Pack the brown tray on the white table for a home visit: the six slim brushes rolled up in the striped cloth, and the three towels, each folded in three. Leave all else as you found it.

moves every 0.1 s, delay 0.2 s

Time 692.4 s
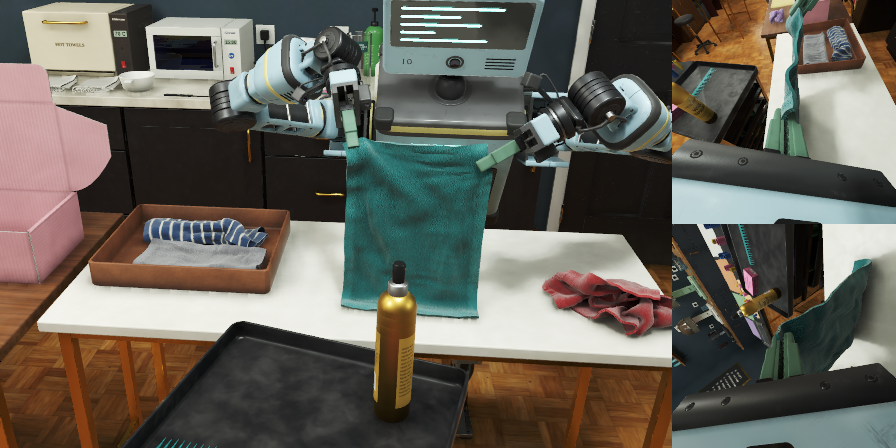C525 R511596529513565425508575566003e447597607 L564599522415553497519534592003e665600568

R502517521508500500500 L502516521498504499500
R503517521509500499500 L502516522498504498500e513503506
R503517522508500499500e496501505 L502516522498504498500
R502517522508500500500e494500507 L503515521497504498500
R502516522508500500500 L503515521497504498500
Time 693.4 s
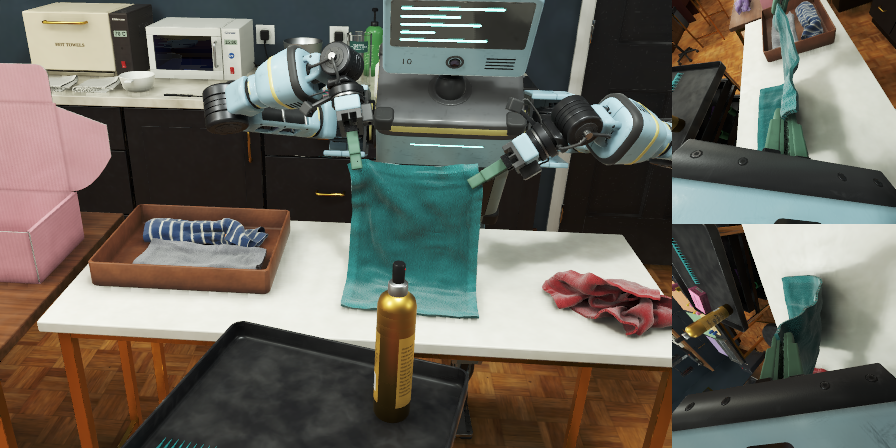C525 R514614552513583445510554584003e443599612 L566617545418558503533542585003e678607573

R502516522508500499500 L502516521497504498500
R502516522508500499500 L502516521498504498500
R502517522508500499500 L502516521498504499500
R503517522508500500500e497501504 L503516522497504499500
R503516522508500500500 L503516522497504498500e507501505
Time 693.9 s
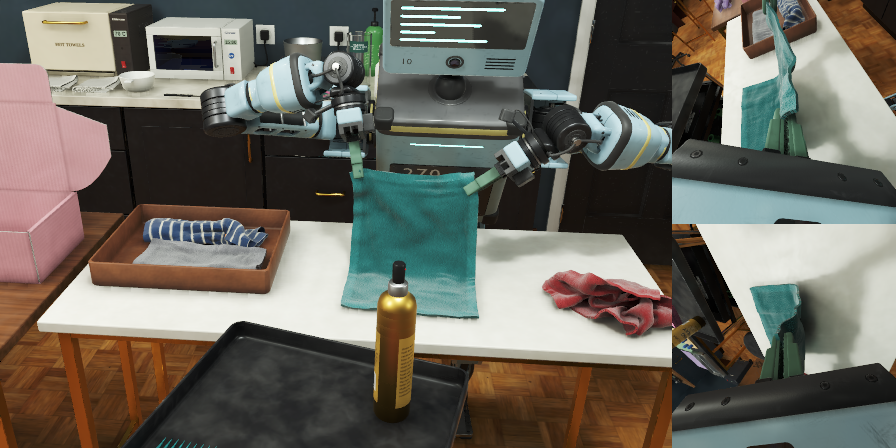C525 R515623564514590458510541591003e441602613 L568625556421560506540545580003e683610576

R502515522508500499500 L502515521498503498500e507499505
R502516522508500499500 L502515521498503498500
R502516521508500500500 L502515521497504498500
R502515520508500500500 L502516520497504499500
R502512518507500499500 L502513517498503499500
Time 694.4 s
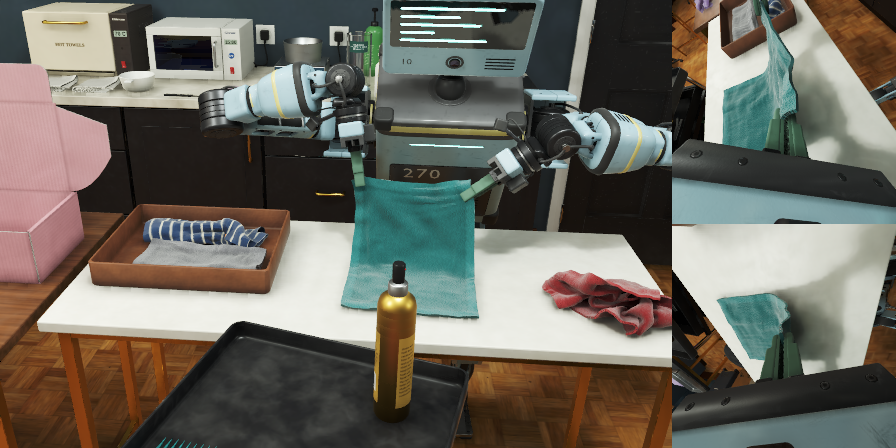C525 R517632576515595471511528596003e439603616 L569634568423563507546548575003e686611579

R502510514505500499500 L501510513499502499500
R501507510504500500500 L501507509499502499500
R501504506 L501505506
R501502503502500500500
hold
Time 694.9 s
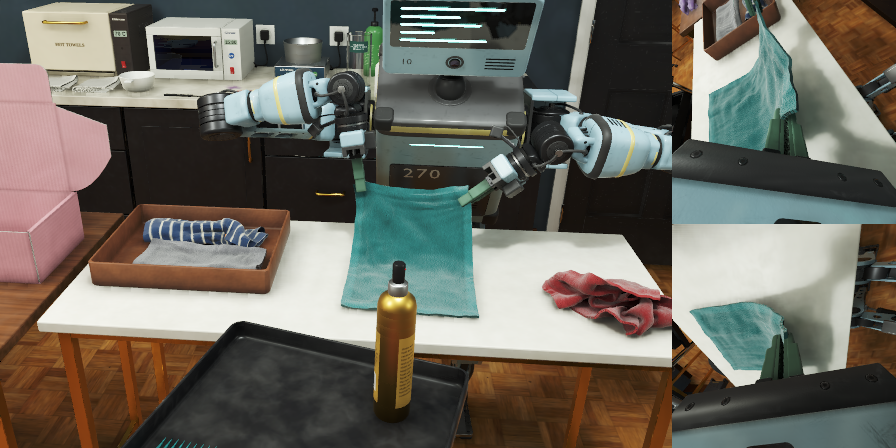C525 R518637584515597480511518598003e438605616 L570640575424564509550549571003e688613580

L500500500
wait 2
R499501499 L500501499
R499502497501500500500 L500502497501498499500
R499503494503500500500 L500503494504496499500
R499504492504500501500 L499504492505495498500
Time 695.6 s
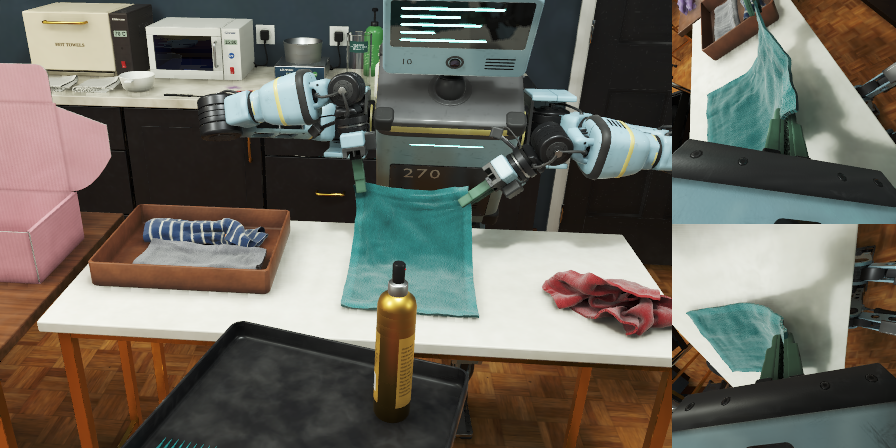C525 R518638584515597482511517598003e438606616 L570640576424565509550549572003e688613580

R499505490504501501500 L499506491507495498500
R499506489505501501500 L500507490508494498500
R499507488506500501500 L500508489508493498500
R499507487506500500500 L500507488508492497500e496498497
R499508487506500500500 L499507488508492497500e496495497
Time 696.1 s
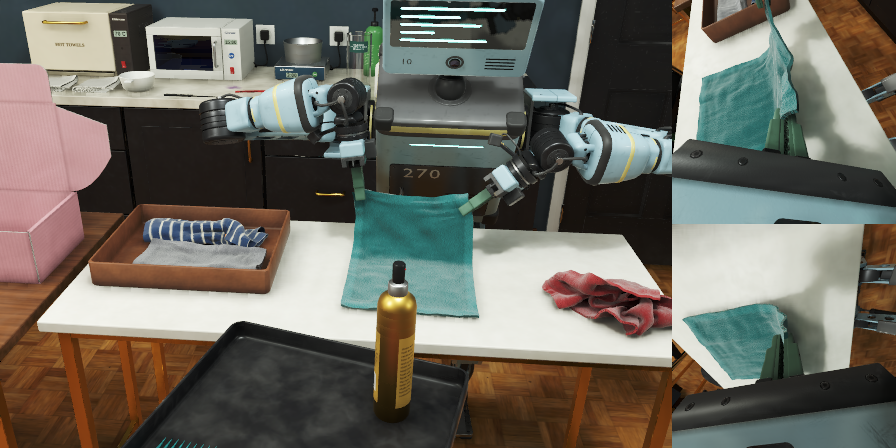C525 R517640579514598489512509599003e440607613 L570643571426566509544538582003e687613579

R498508488506500500500 L499507489508492498500
R498508488507500500500 L499508489508492498500
R499508487507500499500e506502492 L499508489508492498500
R499509487507500499500 L499509490508492498500
R499509488507500499500 L500509490508492497500
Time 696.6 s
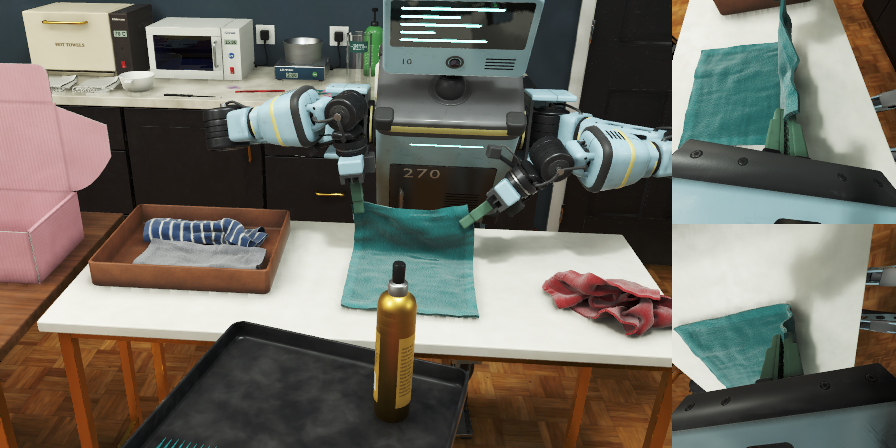C525 R516645572514599502511497599003e443610608 L569647565428568508532523592003e685613577

R499510489507500499500 L500509490508493497500
R498510489507500500500 L499509490507493498500
R499511489507500500500 L499509492507493498500
R499511489506500499500 L499509492507492498500
R499511490506500499500 L499510492506493498500
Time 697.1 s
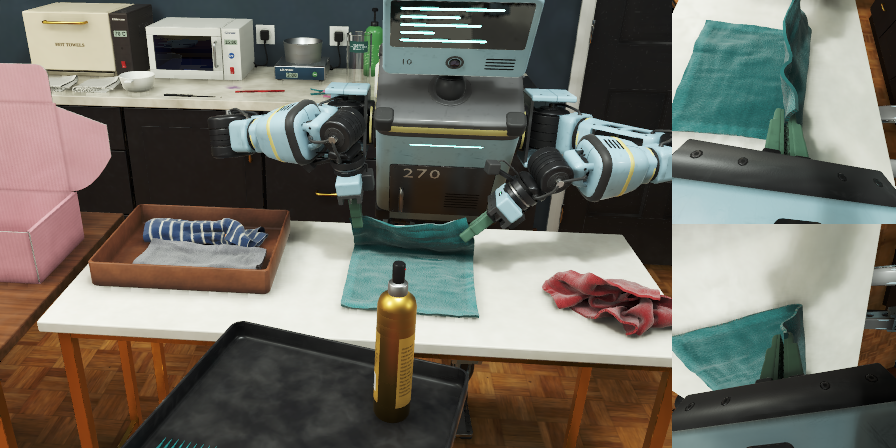C525 R516650566516598515511483598003e446612604 L569652559430570508520508598003e682614575

R499511491506500500500 L499510492505494498500
R499511492505500500500 L500509493505494498500
R499511492505500499500 L500509494505495498500
R499511493505500499500 L500508494504495498500
R499511493505501500500 L499508495504496499500
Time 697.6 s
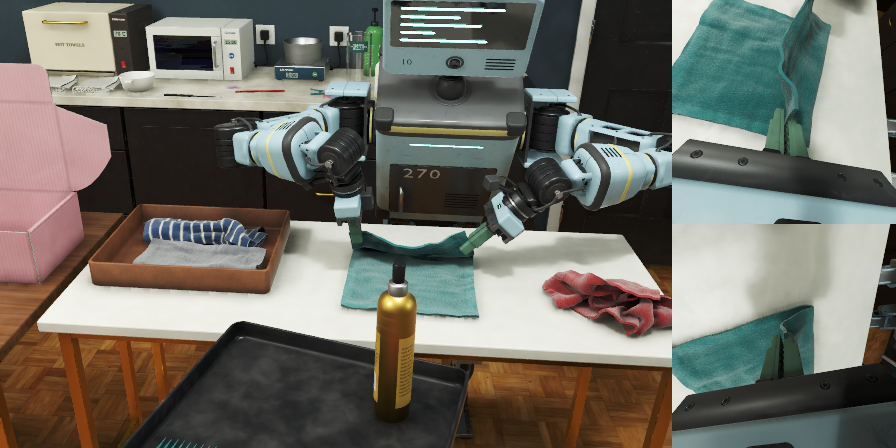C525 R515656561517595525511473596003e450616599 L568657555431572508508497600003e680615574

R500510494504500500500 L499508496503497499500
R500509495503500500500 L500508496503497499500
R499509496503500500500 L500506497502497499500
R499508496e503501497 L500505498502498499500
R500507497502500499500e502500498 L500504498501498499500e497497499
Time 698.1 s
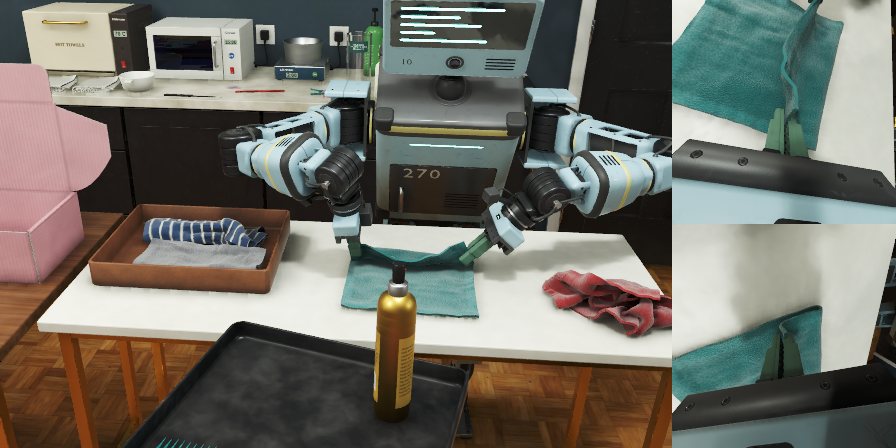C525 R515662557517593532511465593003e453619596 L568662553433573508502490600003e678616572

R500505497 L500504498501499499500
R500504498501500500500 L500502499501499499500
R500503499501500500500
hold
L500501500
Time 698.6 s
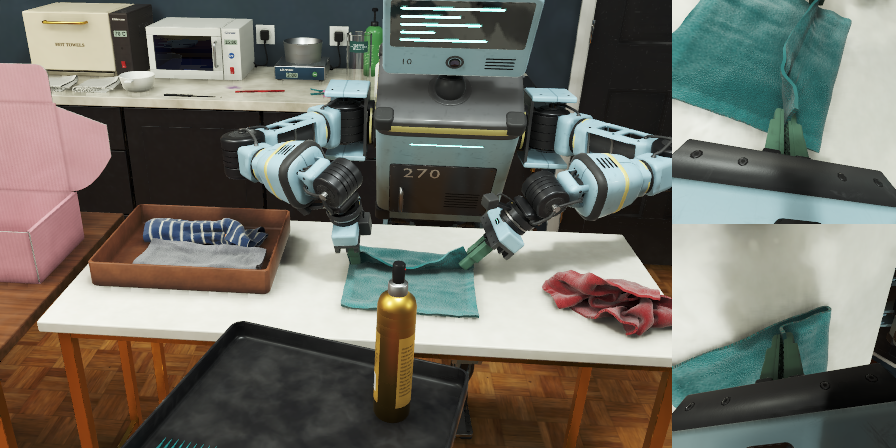C525 R515665556518592535511463592003e454620595 L568663552434575508499488599003e677616572

hold
hold
R499501499500500500510 L500500498500500500510
R499501498499500500517 L500500497500500500518
R500501496498500500500 L500500496
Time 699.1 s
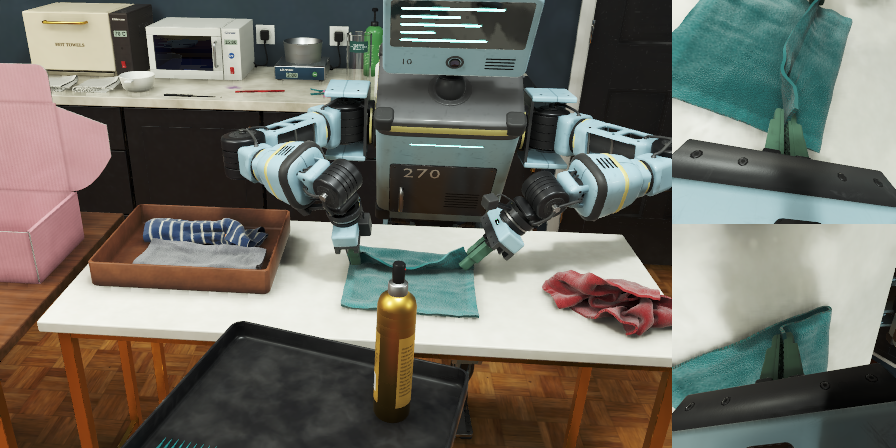C525 R515665556518592535511463592003e454620595 L568664552434575508499489599003e677616572

R500500495497500501505 L500500495500500500508
R500500495496500501500 L500501494
R500500496494500501505 L500501494500500500508
R499499496494500500500 L500500494
R499499496494500500500 L500499494500500500503
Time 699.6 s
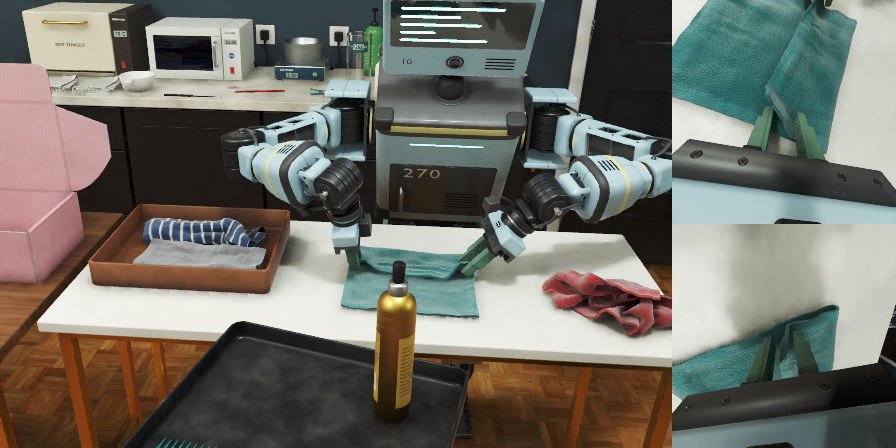C525 R514665554517594530511468594030e454620595 L568664549434575508499488599036e677617571

R499498495495500501500 L501499494499501499500
R500497495495500502500 L502498494498502499500
R500495495496500502500 L502495494498502499500
R499494494496500502503 L502494493498502499500
R499494494496499502500 L503493493497503498500
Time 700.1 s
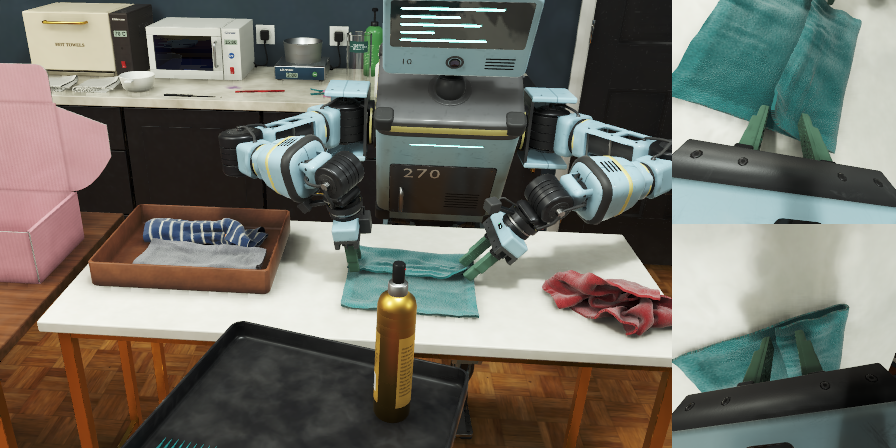C525 R514664551515597520511478597030e453619596 L568663546435575508501490600040e676617571

R500493494497499502500 L503492493496504498500
R500491493496500503500 L503490493495506498500
R499489493496500503500 L503489493495507497500
R499489493496500502500 L503488493494507497500
R499489493496500502500 L503488493494507497500
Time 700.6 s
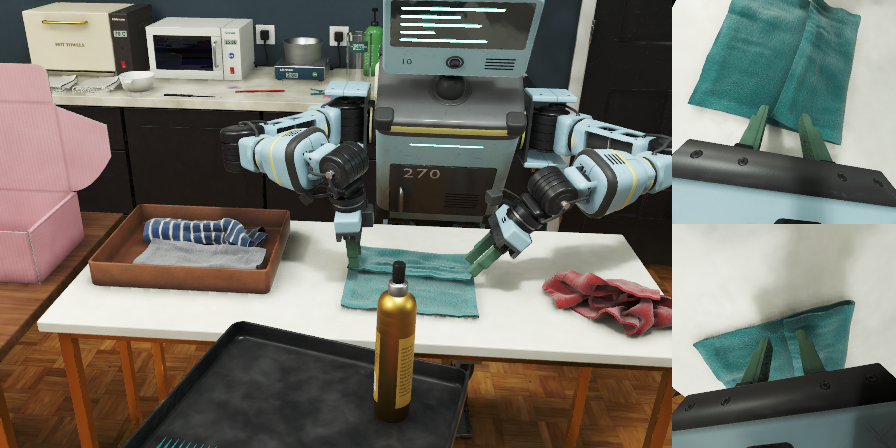C525 R514660548511599513512485598033e454616595 L570659542438578508509497600040e675615570

R499491494497500502500 L502491494495506498500
R500494496498500501500 L502494495497504498500
R500497498 L501497498
hold
L500500500
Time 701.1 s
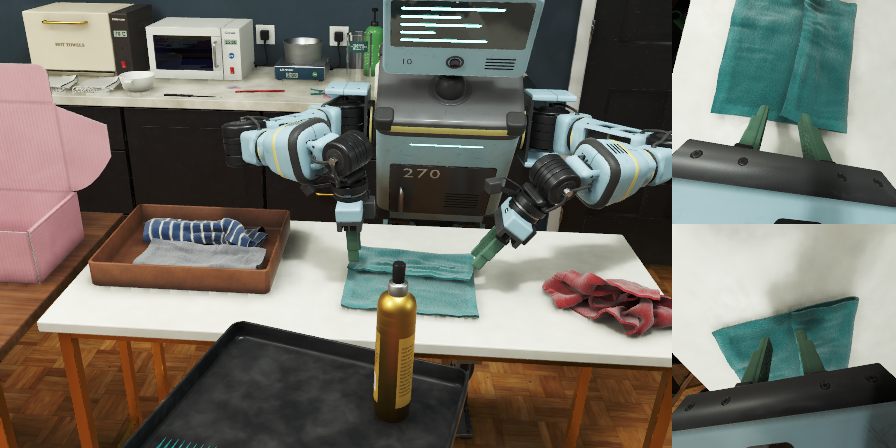C525 R513656545508599508512491599033e455614595 L571654539442581507519505598040e672612569

hold
L500500500499501500500
R500500499 L500500499498503500500
R500500497 L500499498496507499500e497496499
R499500495499499501500 L500499497494513498500
R499500494 L499498496491518498497
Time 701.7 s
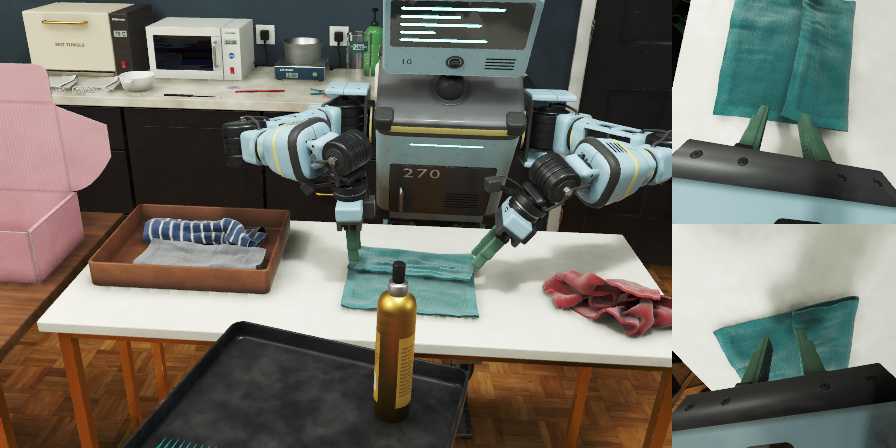C525 R513655544508599508512491599033e455613594 L571654539443582507522507597040e672612569

R499500492499500502500 L500498494488523497500
R499500490 L500496493486527496500
R499500490499500502500 L500496493485528496500
R499500490 L500497492485528496500
R499500490499500501500e505495497 L500497492485528496500e484493494
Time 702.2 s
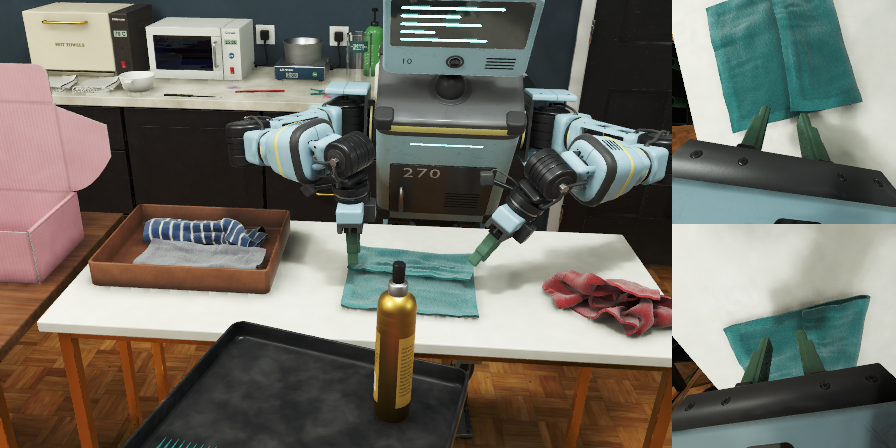C525 R513655540506600507511492599033e458613593 L571652536451586511559524577037e667611567

R499500490498500502500 L500497492485529495500
R499499490 L500496492485529496500
R499500490499500502500 L500496491485528496497
R499500490 L499497491486528496500
R499500491499500501500 L499498491487529496500
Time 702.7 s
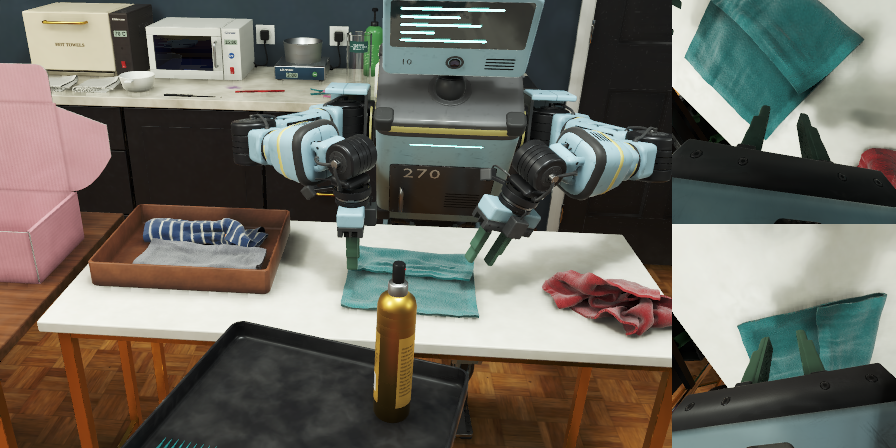C525 R512655535503600505512495599033e461611591 L571650532463592509590534528036e659609564

R499501491499500501500 L498500490488531496500e486497497
R499502490499500501500 L497503489490532496500e482498496
R500503490 L495505488492532496500e479498496
R499503490499500500500 L495507488494533495500
R499504491 L495507488494534495500
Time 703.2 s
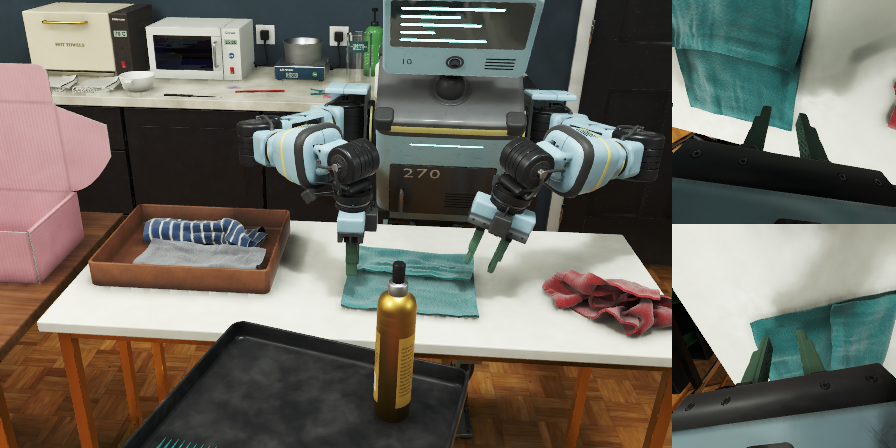C525 R512656530501600504512496599033e464611588 L570651526473596506591527468034e651608562

R499504491499500500500 L495507488494534495497
R499504491 L495507487494533495497
R499503491499500500500 L495508487494533495500
R499503491 L495508487494534495500
R500504491499500500500 L495507487494533495500e476498501
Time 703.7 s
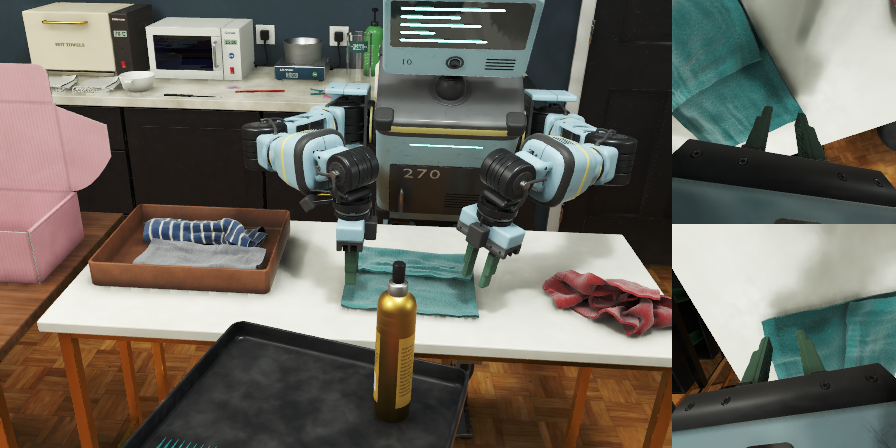C525 R511658525501600502512497599033e467612586 L567654519486599508556514418031e637609561

R500504491498500501500 L495507487494532496500e478497501
R499505491 L495507487495530496500
R499506492 L496509489496524496500
R499508494 L497510492496517497500
R500509496 L498510495498510499500
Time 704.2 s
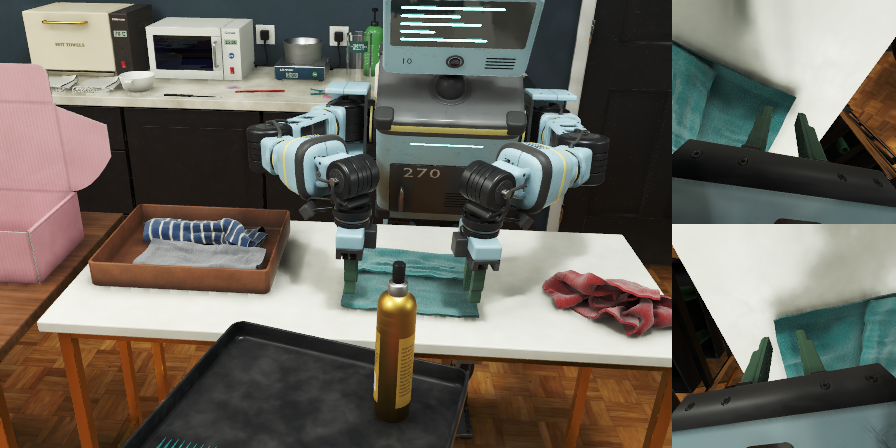C525 R511660520500600500511500599033e469613585 L564659512498600503502503400031e625610561

R500509497 L499509497499505500500
R500507498 L500507498
R499504499 L500504499
hold
hold
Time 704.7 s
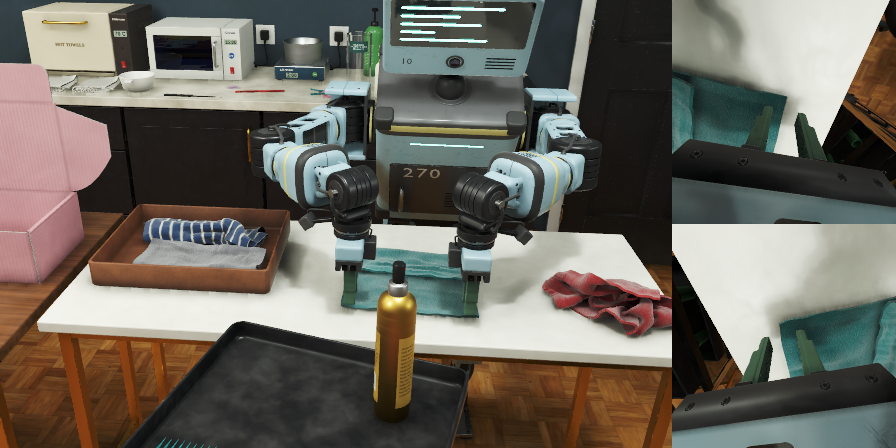C525 R511664518500600500511500599033e471615584 L563663510499600500488500401031e621612561

L500500500
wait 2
R501502500 L500502501
R501503500 L500504501
R501505500 L500506502
R501507500 L500507502
R502508500 L500507502
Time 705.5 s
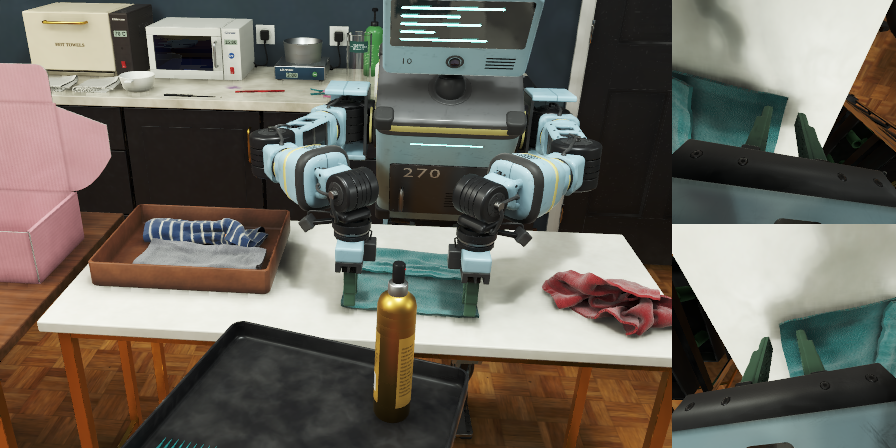C525 R511665518500600500511500599033e471615584 L563664510499600500488500401031e622613561

R502507500 L500507502
R501506500 L500506502
R500505500 L500505501
R500504500 L500503500
R500503500500500500494 L500503500500500500494
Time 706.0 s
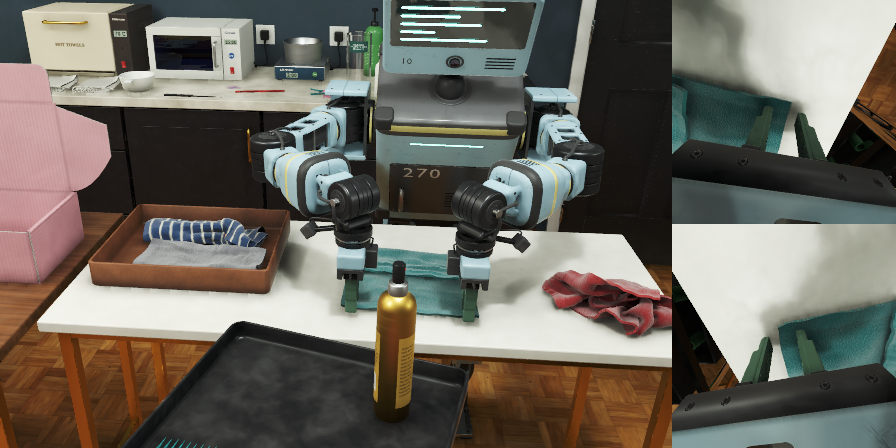C525 R511669518500600500511500599033e471617584 L563668511499600500488500401031e623615561

R500502502 L500503501
R500502503 L500502503500500500494
R500502503500500500494 L500502503500500500494
R500501503499500500500 L500502502499500500494
R500501502493500500494 L500501502493500500500
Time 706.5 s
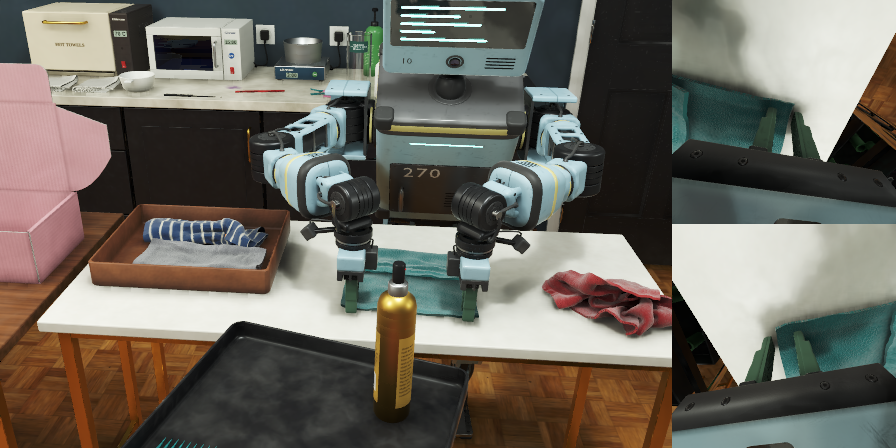C525 R511670519500600500511500599027e470618584 L563668512499600500488500401021e624615561

R500500502487500501500e480497511 L500500502487500501496e523492499
R500499503485500502496 L500500503484501501500
R500499503484500502500 L500500503484501502496
R500500503485500501496 L500500503485500502500
R500500504486500501500 L501501502486500501497
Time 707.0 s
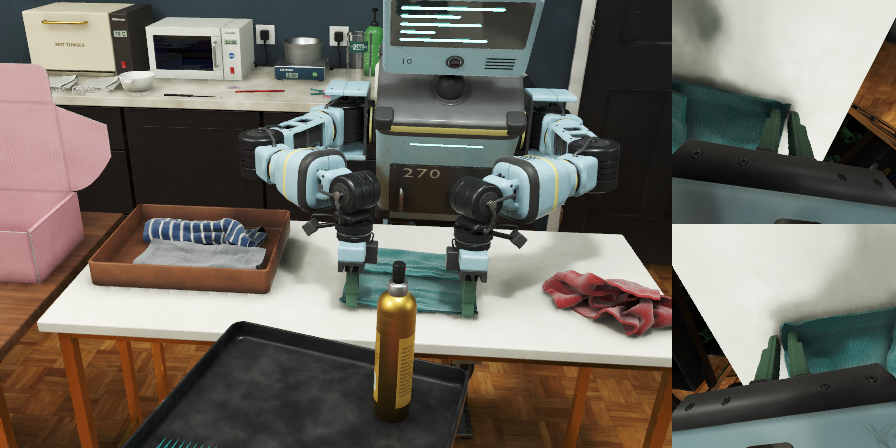C525 R511669520498599485511515598012e463617588 L563668513498599484488484402012e632612560

R500501503490500501497 L501501503490500501500
R501501502494500501500 L500501502494500501500
R500501501 L500502501
hold
hold
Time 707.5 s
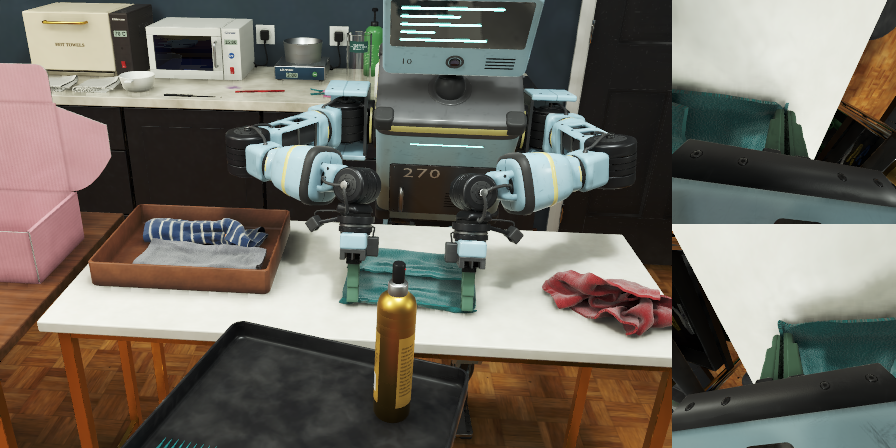C525 R512669522496593463511537592003e456618593 L563667515495593463489463408003e639611561

R500502500500500500504
hold
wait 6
R500499501 L501500501
R500497502 L501498502
R500493503 L501494504
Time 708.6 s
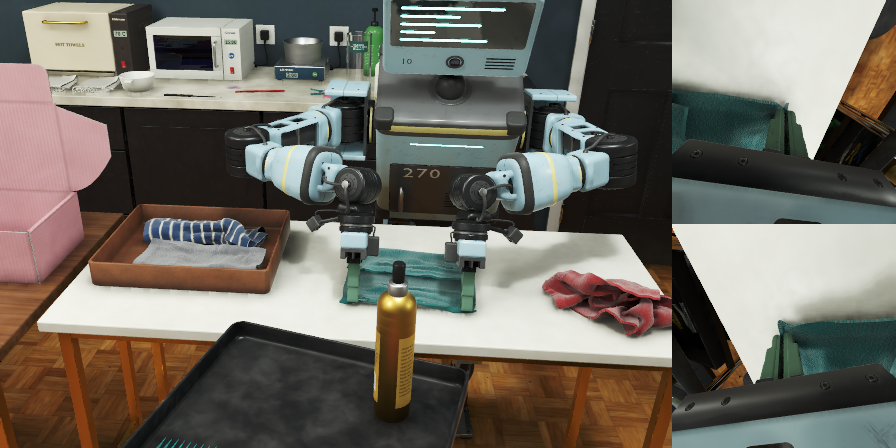C525 R512669522496593463510538592003e456618593 L563667515495593463489462408003e639611561

R501490505 L501490505
R501486507 L501486506
R501484508e499489502 L502484507e504488501
R502484509 L502483508e503487502
R502484511 L502483510
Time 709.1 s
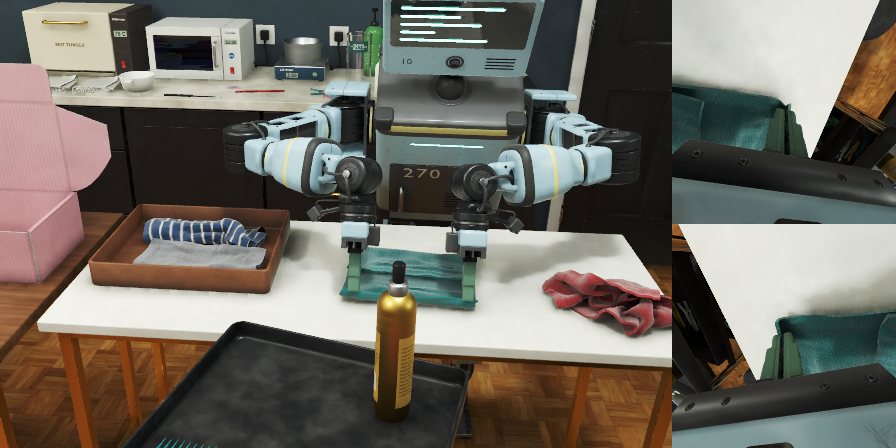C525 R512663524496593463511538592003e455616594 L564663518495593463489463408003e640609561

R502484513 L501484513
R502484515 L501484515
R501485517 L502485517
R501486517 L502486517
R502488519 L502488518
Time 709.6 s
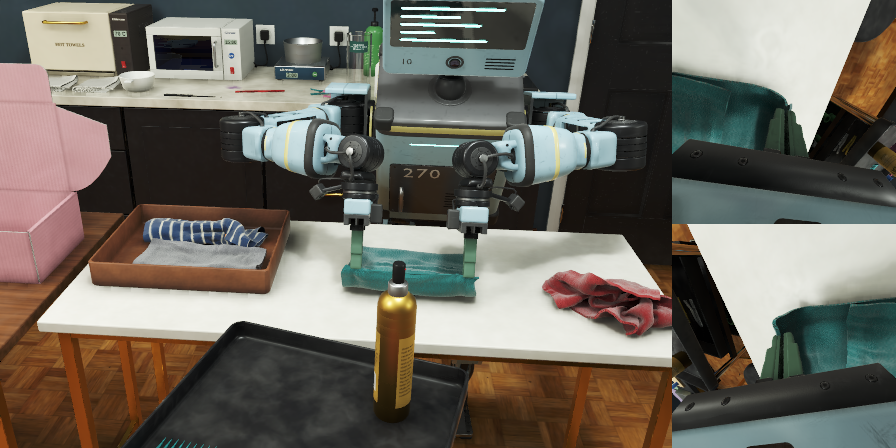C525 R513655531496593463510538592003e453611596 L565654524495593463489463408003e643603562

R502490520 L502490520
R502492520 L502491521e505491503
R503493521 L502493521e504491503
R503496522501500500500 L502496521e505492503
R502499522 L502498521e503495502
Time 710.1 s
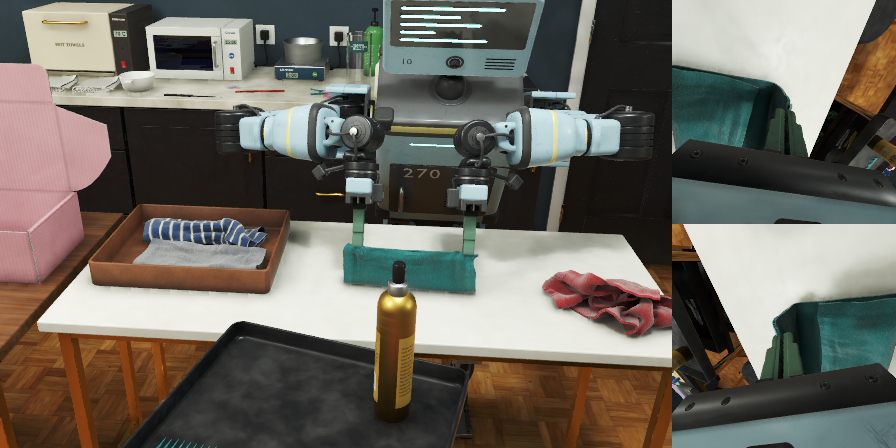C525 R514649542496593463511538592003e450609600 L566648535495593463489462408003e646598563

R502501521 L502500521501500500500
R502503521501500500500e495498505 L502502522
R502505521e495498506 L502505522501500500500
R502506521502500500500 L502507521
R502508521 L501509520502500500500
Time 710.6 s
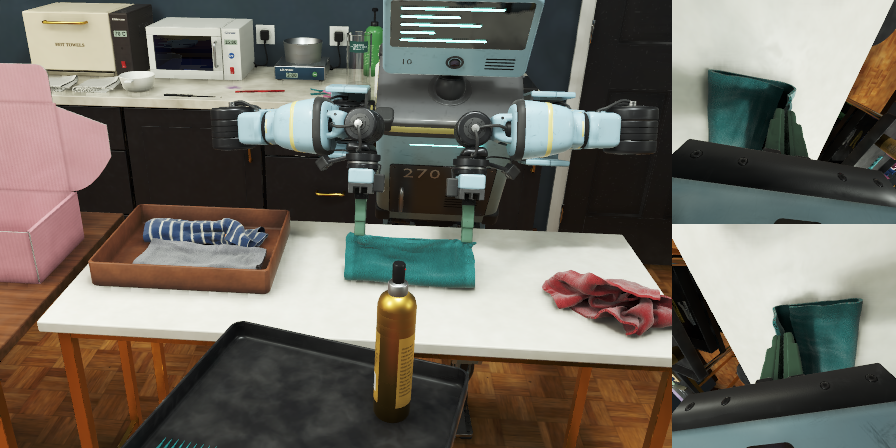C525 R516649553496593464511537592003e448608603 L568648547495593463489463408003e648596564

R502510520502500500500 L501510519
R502511518 L502511519502500500500
R502512517502500499500 L502512518502500499500
R502512516502500499500 L502512516502500499500
R502512515502500500500 L501511515502500500500
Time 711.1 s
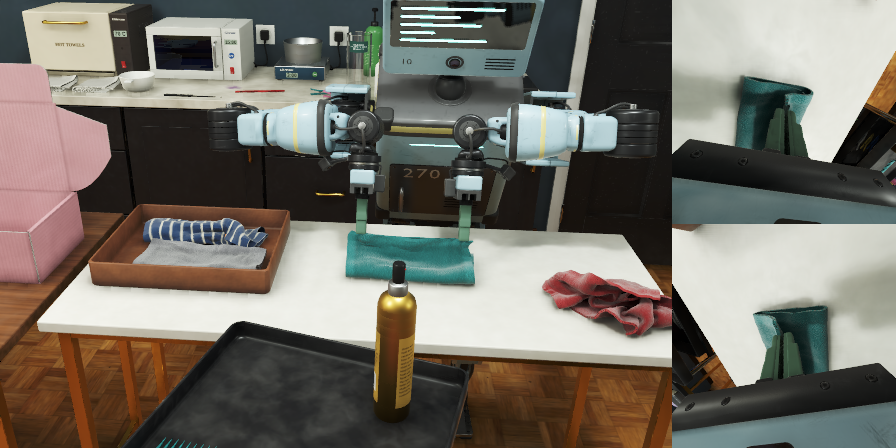C525 R517654564496594466511535593003e446609605 L569653557495594466489466407003e648597564

R502511513502500500500 L501511513502500500500
R502511512502500500500 L501511512502500500500
R501511511502500500500 L501510511e499503499
R500510509502500500500e499501501 L501509510501500500500e498502499
R501508508 L500508508502500500500e498503499
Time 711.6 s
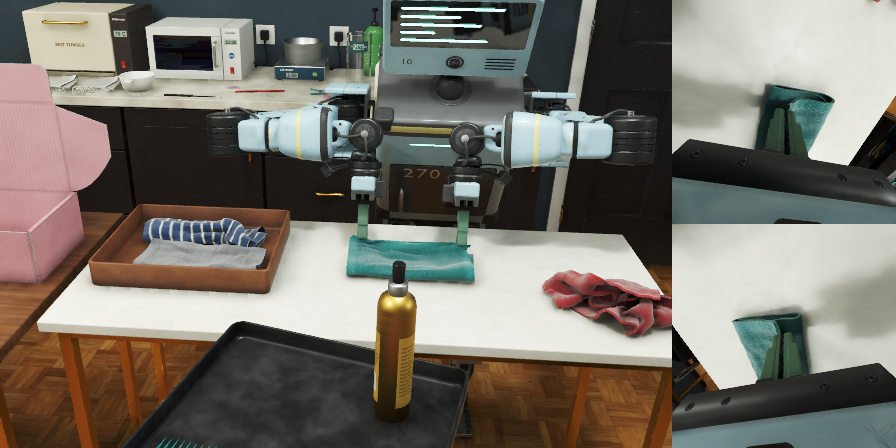C525 R518660572496595469511531594003e445612606 L570659565496595469489469406003e647600563

R501507507501500500500 L500508506e499503499
R501506505 L501506505
R500503503501500500500 L501503503
L500501501
hold
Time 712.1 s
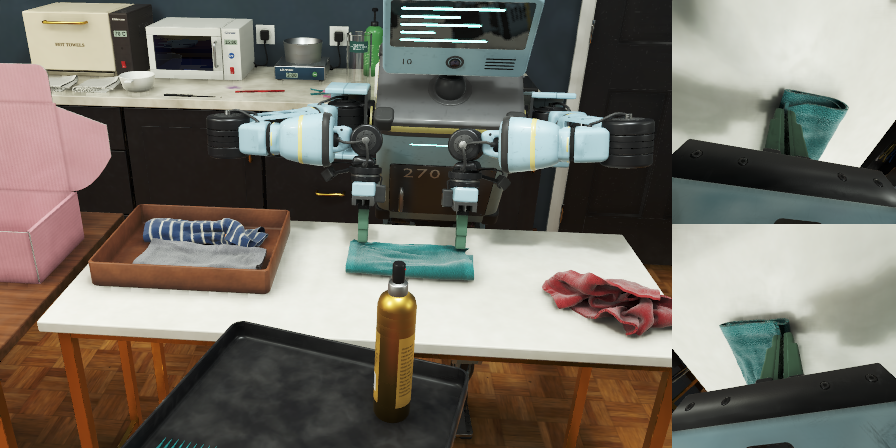C525 R518664575497596471511529595003e444613606 L570663568496595471489470405003e646602563

R500501500
hold
hold
L501500501501500500500
R501500501501500500500 L502500501
R502500502502500500500 L502500500502500499500
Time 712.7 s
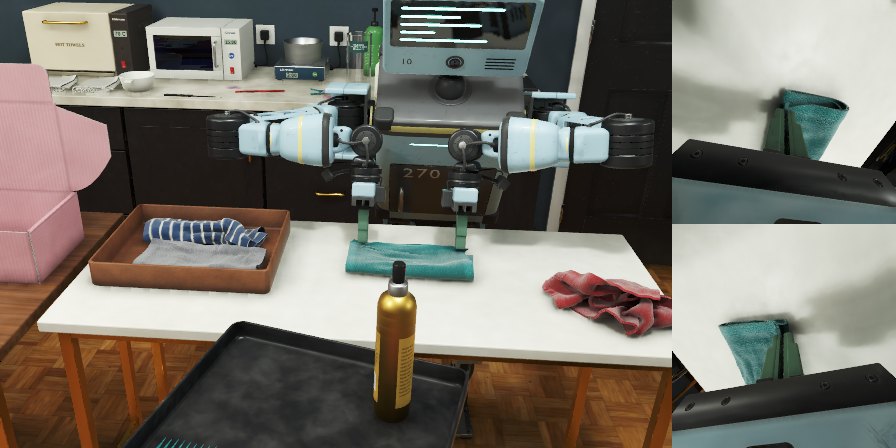C525 R518664575497596471511529595003e444613606 L570663568496596471489470405003e646602563

R503500502503500499500 L503500500503500499500
R503500502503500499500 L503500500503500500500
R503500502503500500510 L503500501503500500510
R502499503503500500500 L502500502503500500500
R501499503504500500519 L501500503503500500515
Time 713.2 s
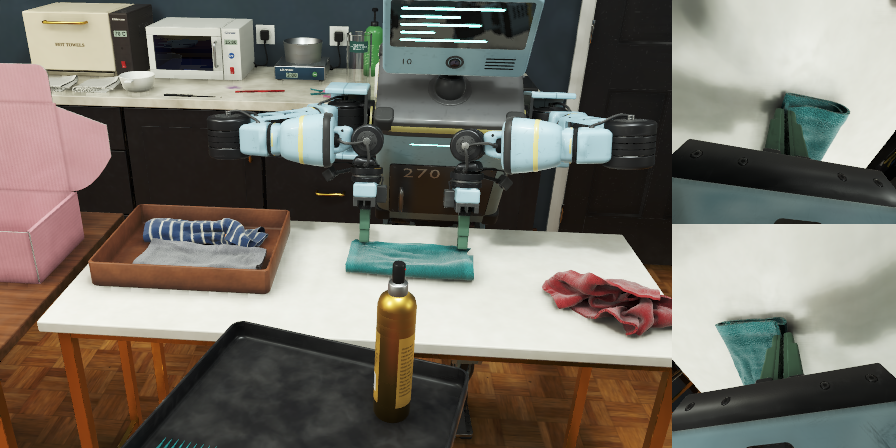C525 R519664576497597474511526596003e445613605 L571663569497597474489474404003e648602563

R500499504504500499500 L501499504504500499500
R501500504504500499508 L501499504504500499508
R501500504503500500500 L500499504504500500500
R501499504503500500506 L500499504503500500506
R501497502504500500500 L499497503503500500500
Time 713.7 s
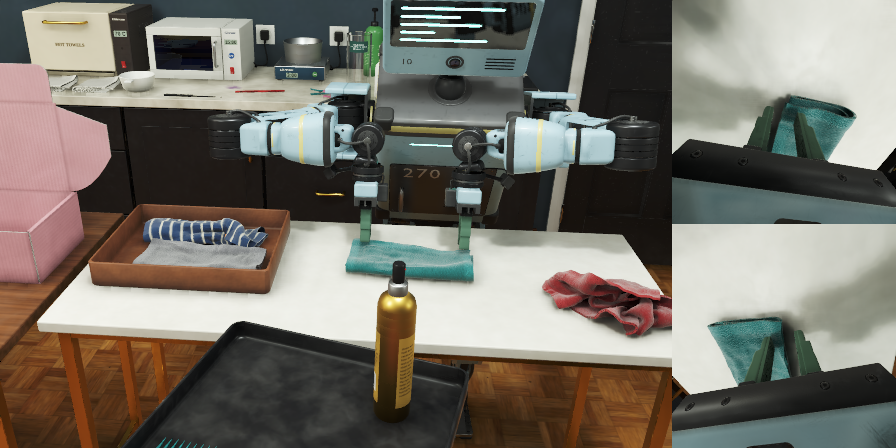C525 R520663578498598481511519598030e446613604 L572662570497598481488481403030e649603563

R502495501504500499506 L498495502504500499506
R504493499504500499500 L497493500505500499500
R504491499504500500506 L496492500505500500505
R504491499504500500500 L495492499504500500500
R504492499504500499500 L495492499504500500503
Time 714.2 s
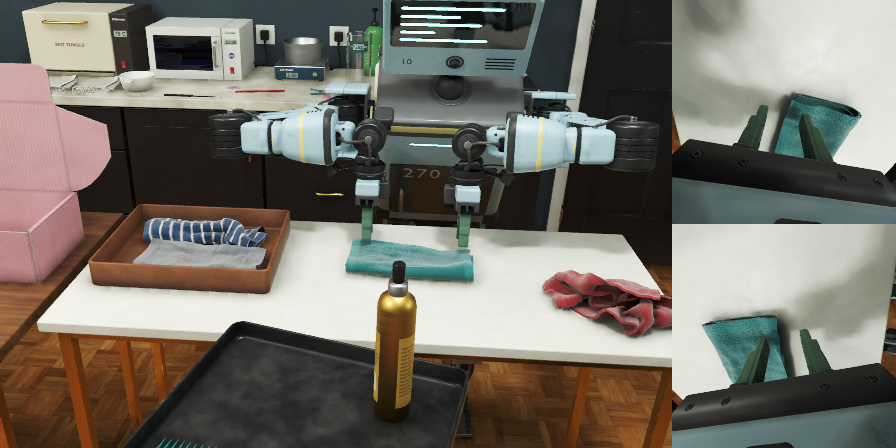C525 R521662579499599488511512599042e447612603 L571660571498599488488488401042e648603563

R503494498504500499500 L496493500503500500500
R502495499503500500500 L498495500502500499500
R502497500
R501499500500500500503
hold
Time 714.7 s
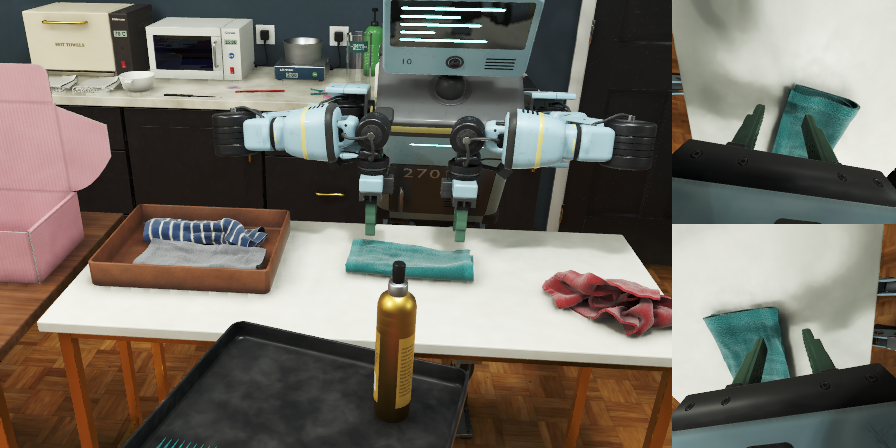C525 R523658578500600495511505599048e449610601 L569657571499600494488494401050e646602563

hold
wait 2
R500502498 L498501498
R501504496499500500503 L496503497500500500504
R502506494 L494506496499500500500
R502507493499500500503 L493508494
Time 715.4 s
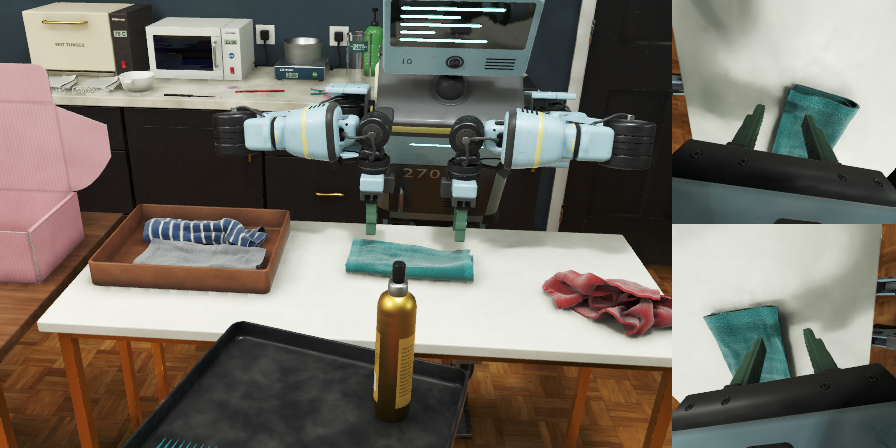C525 R523658578500600495512505599051e449610601 L569657571499600494488494401050e646602563

R502508493498500500500 L493509494498500501500
R502508493 L493509494498500501504
R502509494498500500500 L494508495498500500500
R501509495 L496508496e494499500
R500509498498500501500 L498509498498500500500e497499500
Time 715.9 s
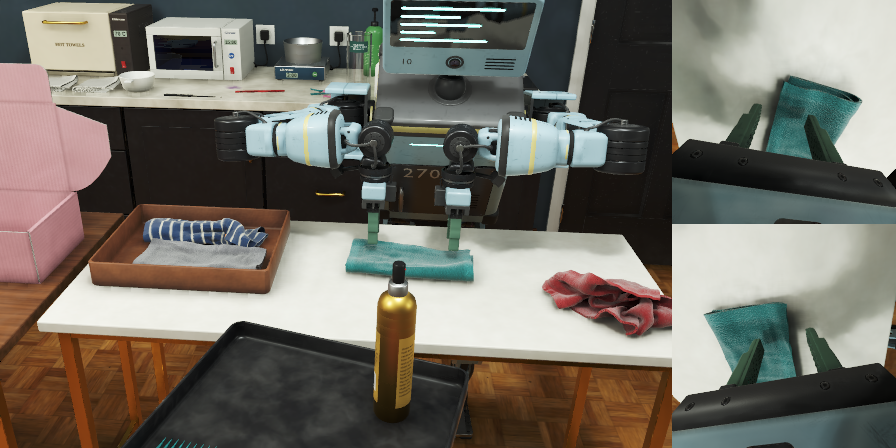C525 R524661575500600492511508599057e450612599 L565661568498600492488492401058e643605562

R500509499 L499510500
R501510500498500500500 L500510501498500501500
R501509500498500500500 L500509500498500501500
R500508501498500500500e499500501 L500508500498500500500
R500505500499500500494 L500506499499500500494
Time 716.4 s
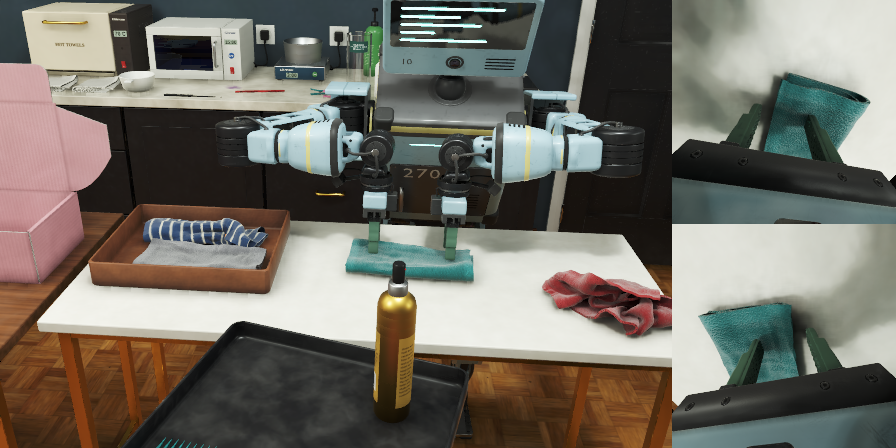C525 R525666573499599489511511599057e451615599 L564665567498599489488489401058e642606561

R499503498499500500500 L500503498499500500500
R499502496499500500494 L500501496499500500500
R499501495499500500500 L500501495498500500494
R499501495499500500494 L500501495
R500501496501500500500 L500501496501500500494
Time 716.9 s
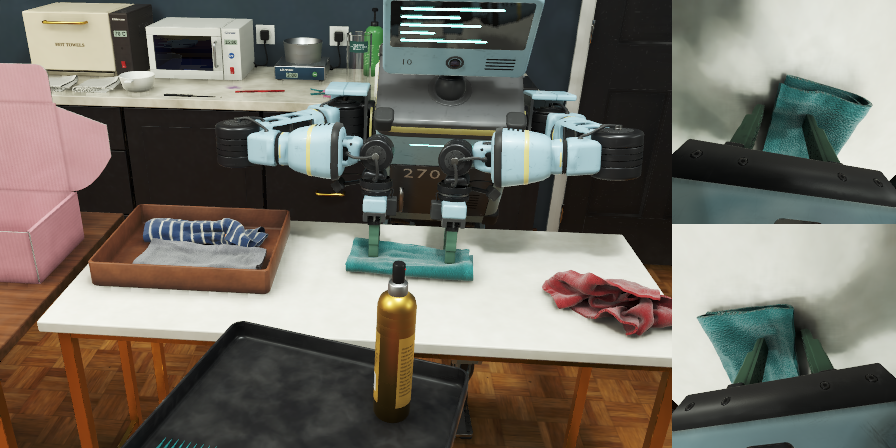C525 R525669572499599486511514598045e450615599 L564668567498599486488486402052e641607561

R500501496504500500494 L500500496504500499500
R500500496508500499500 L500500496509500499494
R499499497513500498494 L499499496513500499500
R499499496515500498500 L500499496515500499494
R499499496516500499494 L500499496516500498500
